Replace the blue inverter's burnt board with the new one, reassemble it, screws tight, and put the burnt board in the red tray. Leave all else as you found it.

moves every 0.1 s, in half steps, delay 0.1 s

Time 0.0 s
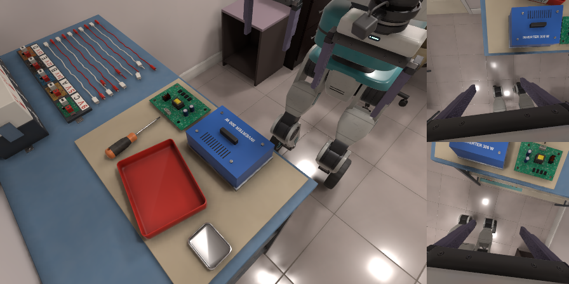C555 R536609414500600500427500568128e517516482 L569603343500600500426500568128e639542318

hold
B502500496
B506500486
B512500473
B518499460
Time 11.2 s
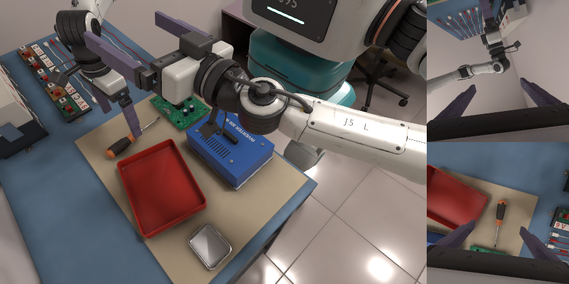C555 R431628354496600496425500566128e439564432 L461553344422490561440488421128e583562274

L499482494574486450500
R500500500 L506504498570488446500e506514499
L513522501562490442500e510510498
L518544501552490440500e510512498
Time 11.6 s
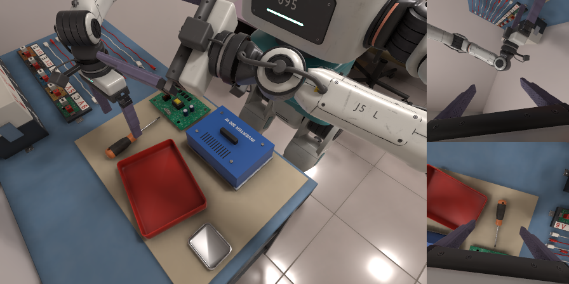C555 R431628354496600496425500566128e439564432 L461550343413493549454547425128e585564274

Re500498500 L521560498541490439500e506510499
L525570491531488441500e506506499
Re500500500 L531574482520490441500e508502499
Re500504500 L538574472510492443500e508498499
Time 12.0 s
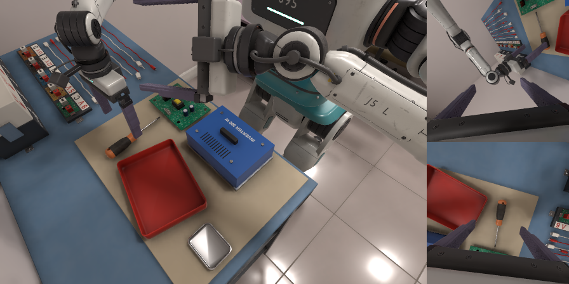C555 R431628354496600496425500566128e439564432 L467564341412523542497584446128e587567273

Re500502500 L542570466501496447500e506496499
Re500500500 L546560465497502453500e504496500
L551548467495508459500e504496500
L554536470495512463500e504494500
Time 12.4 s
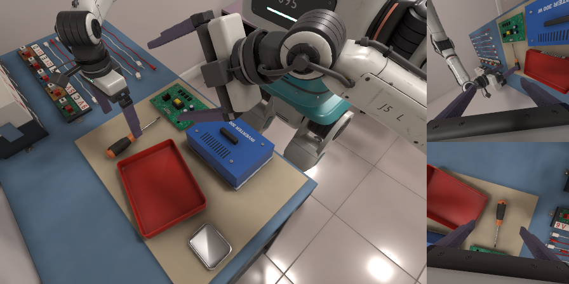C555 R431628354496600496425500566128e439564432 L476578334427554541530580447128e588566273

L556528473495514467500e500498500
Re500496500 L556518478496516471500e500496500
L556510482498518475500
L553504486498520481500
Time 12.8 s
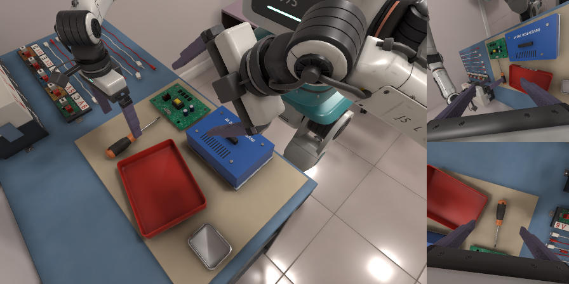C555 R431628354496600496425500566128e439564432 L489584328447571546541569441128e589566273

L547498488500520485500
L543496492501518487500
R500500500 L535494496502514490500
L527494497503512492500
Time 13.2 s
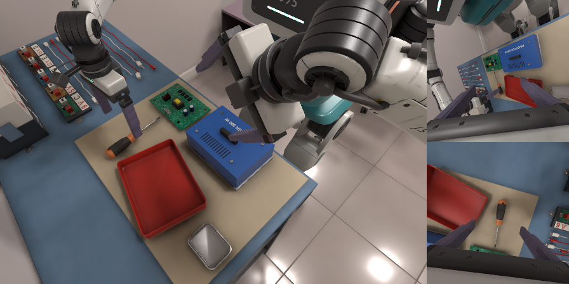C555 R431628354496600496425500566128e439564432 L499583326462576553539565435128e590565273

L521496498501510493500
L513498499500506496500
L506498499
hold
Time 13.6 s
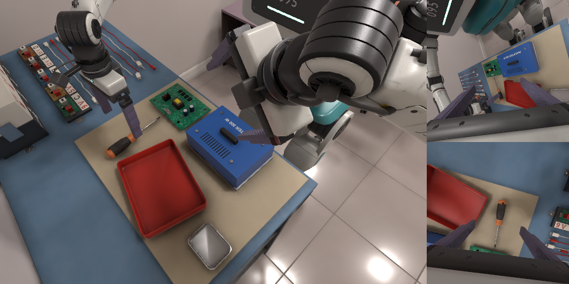C555 R431628354496600496425500566128e439564432 L503582326468577556538564433128e590565273

L500500500
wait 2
R498512501500500500460
R498522501499500498460
R497528503499500498460
